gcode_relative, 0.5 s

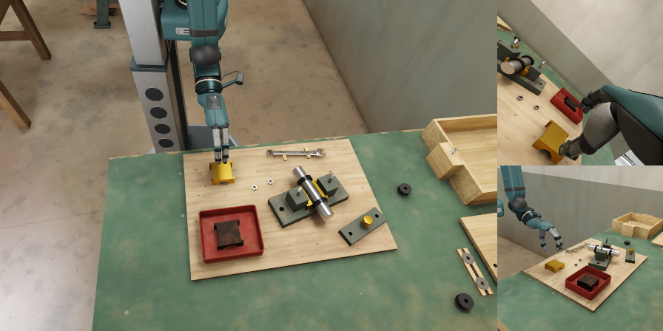R 141 -494 105, 5 -40 -92, 12 -91 40, 73, tips 15 3 124, 21 91 125, 4 91 125. Base. Camera 155 -972 725, 7 57 -82, 100 -3 7

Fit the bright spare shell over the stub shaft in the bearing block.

G91 G1 X0.9 Y-7.1 Z-15.6 A10.4 B1.4 C0.0 S72.7
